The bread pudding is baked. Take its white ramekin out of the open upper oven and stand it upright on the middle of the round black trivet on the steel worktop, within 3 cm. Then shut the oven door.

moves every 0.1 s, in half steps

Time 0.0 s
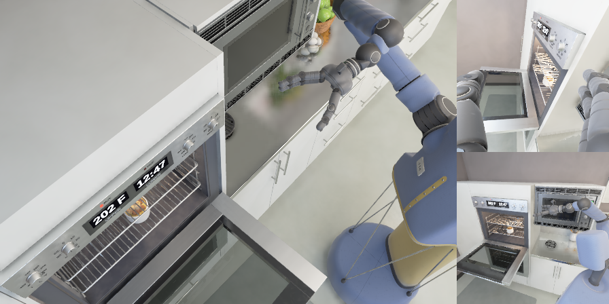C558 R559750450420526446442489581152t500408677i515590678m485590678e622770593

R504498496t500501500i500499500m500499500
R507492481508498503500t500509500i500491500m500491500
R509484457521494505500t500512500i500488500m500488500e503452476
R511478428532492509500t500511500i500489500m500489500e500420452
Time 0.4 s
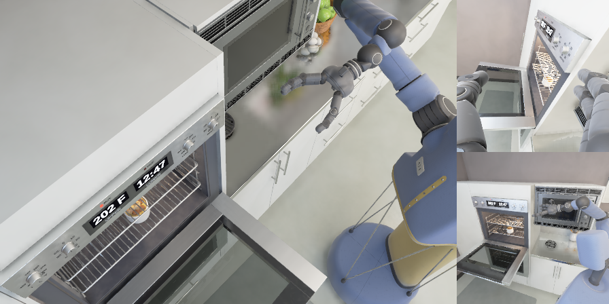C558 R559748444421529446440479577139t500418677i515580679m485580679e622765589

R515472406540488512500t500508499i500497499m500497499e480414424
R509476390545486514500i500496500m500496500e465418405
R499480382543486515500t500499500e463424393
R489488380539488516500t500499500i500497500m500497500e487418402
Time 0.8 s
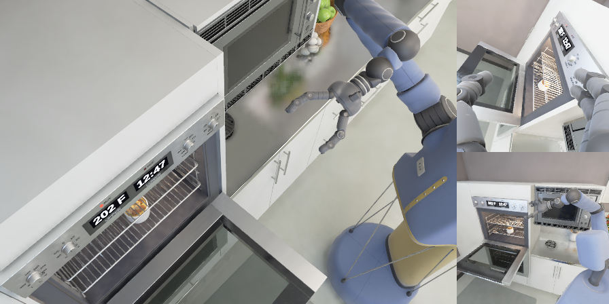C558 R560744420423538449436450559131t500422677i515575678m485575678e615745568

R481496383532488517500t500500501e520408415
R472506391523492520500t500510502i500493501m500493501e507432421
R459518397515496519500t500503500i500498500m500498500e472472418
R440538406505500517500t500509501i500493501m500493501e450504424
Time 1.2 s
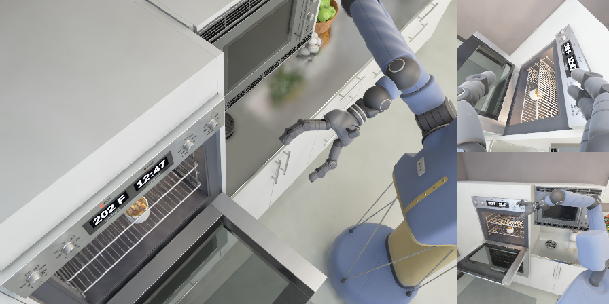C558 R553746399421537451441434546121t500428678i515571679m485571679e614729546

R428554417499504517500t500497498i500503499m500503499
R424566437492508515500t500496499
R426574457487512512500
R426584478483514508500
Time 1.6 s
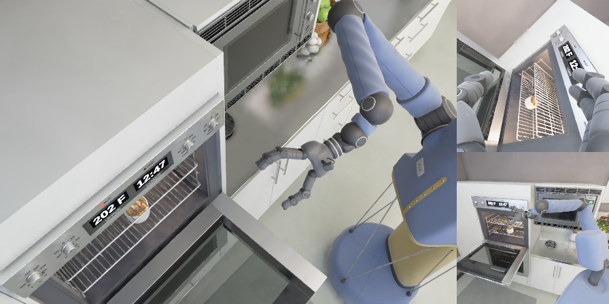C558 R533762385414527456451431553126t500425677i515573678m485573678e602734531

R428590492480516505500
R429592505477518502500
R429594513476520500500e451564485
R427592515474520502500
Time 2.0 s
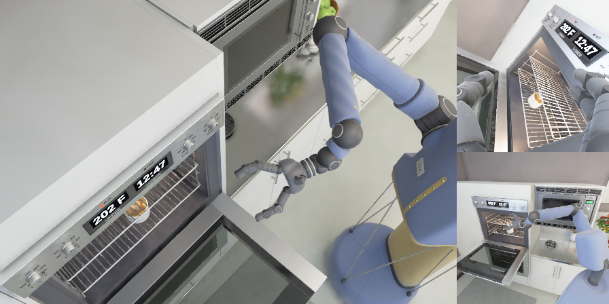C558 R516783387408519465461441570127t500424677i515574678m485574678e591746526

R427590512473520500500
R426590510472520499500
R426588508472520499500
R427588506473520500500
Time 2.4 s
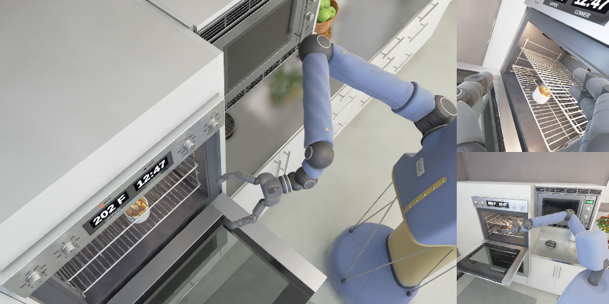C558 R499803390404514475472458586127t500424677i515574678m485574678e581763521

R432590505473522500500
R435592502473524500500
R435596502476524500500
R436596504476524500500
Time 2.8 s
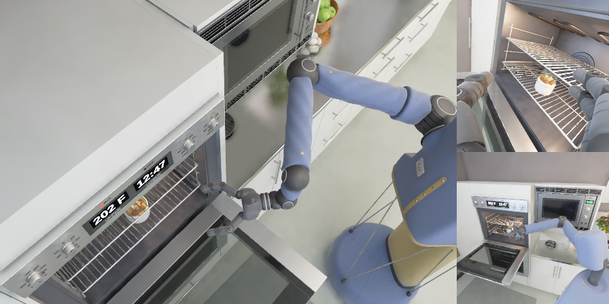C558 R483824392401511490488476596127t500424677i515574678m485574678e572782512

R436596507476524500500
R436594509479524500500
R434592514482524500500e481592461
R430584520483520502500e487564474
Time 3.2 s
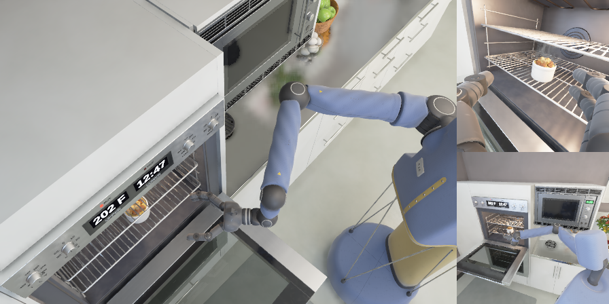C558 R468845395401511507506492600127t500424677i515574678m485574678e566804503

R422574530486518502500
R416552535489512502500
R416532535493506501500
R423512531
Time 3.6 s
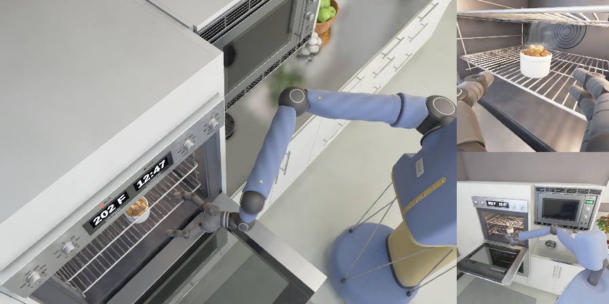C558 R451856402402510514514500599127t500424677i515574678m485574678e566806498

R438500518
R461494508
R484492501
R499494499
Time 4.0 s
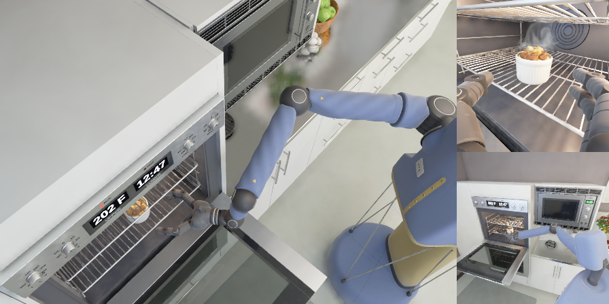C558 R441857405402510514514500599127t500424677i515574678m485574678e566801495

hold
R503496497500500500500
hold
R500498497t500507500i500494500m500494500
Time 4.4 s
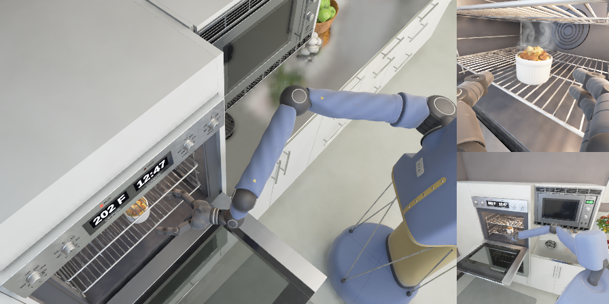C558 R441857405402510514514500599127t500424677i515574678m485574678e566801495

R486504499
R469508501
R455510503i500494500m500494500
R445510504i500494500m500494500
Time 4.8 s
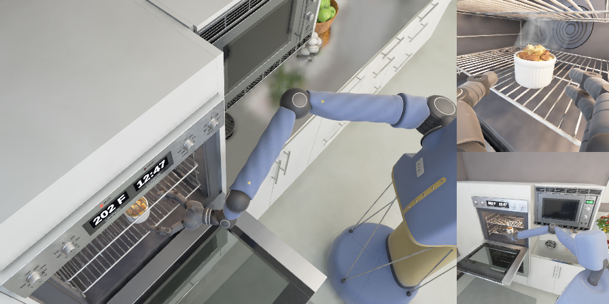C558 R433860406402510514514500599113t500431677i515566678m485566678e566801491

R439508507t500501500i500494500m500494500
R440502505t500503500i500494500m500494500
R446498506t500504500i500494500m500494500e499520469
R454498506t500504500i500494500m500494500
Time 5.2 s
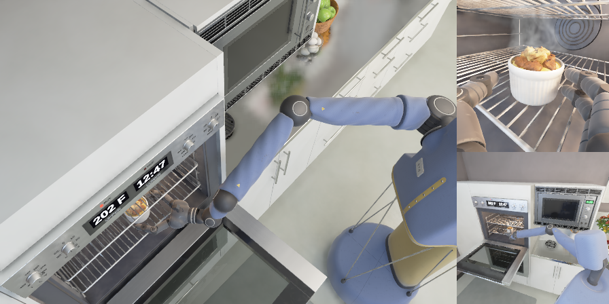C558 R419861408402510514515500599103t500434677i515559678m485559678e566803484

R464498505t500504500i500494500m500494500
R476498503t500504500i500499500m500494500
R489496499t500504500m500494500
Rt500505500m500499500
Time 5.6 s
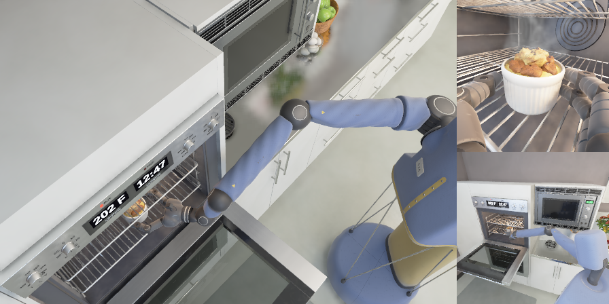C558 R414861409402510514514500599094t500439677i515557678m485554678e566805481

Rt500505500
Rt500505500
Rt500504500
Rt500499500i500499500m500499500
Rt500509500i500491500m500491500
Rt500519498i500484499m500483499
Rt500526497i500480499m500479498
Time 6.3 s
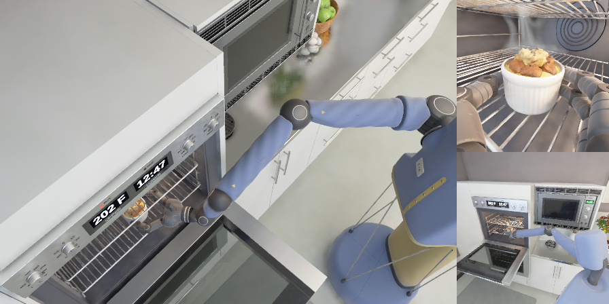C558 R414861409402510514514500599086t500444677i515554678m485552678e566805481

hold
Rt500527496i500479498m500477497
hold
R504490499
R504486499
R501480499
